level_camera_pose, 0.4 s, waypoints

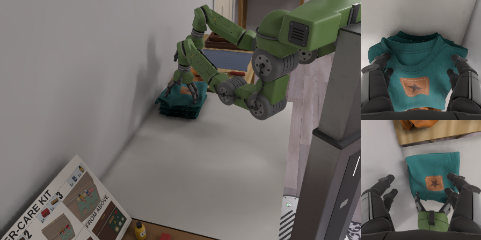R 3 711 1519, -30 95 6, 87 30 -39, 110, tips 18 -63 147, 18 63 147, -18 62 147, -18 -63 147. L -37 825 1386, -14 99 5, -94 -14 30, 126, tips 18 71 147, 18 -71 146, -18 -72 146, -18 70 147. Base. Camera 916, -3 57 82, 100 5 0
R501678630470595506587530461110t500500500i500500500m500500500r500500500 L491706596486599505406486530126t500500500i500500500m500500500r500500500 B500500500

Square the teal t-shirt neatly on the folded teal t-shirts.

Ri500501500 L491704596485599505406484530104t500493502i500510503m500511503r500491502
